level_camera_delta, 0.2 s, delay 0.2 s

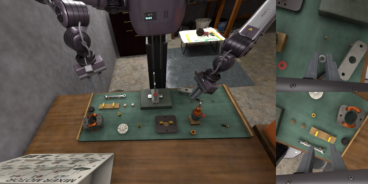R -228 395 426, 0 100 0, -88 0 -48, 29. L 218 557 447, -45 89 -7, -15 0 99, 13. Base. Camera 623, -9 74 67, 99 13 0

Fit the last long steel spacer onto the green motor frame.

R500500501500500500500 L462414513500500500496 B500500500
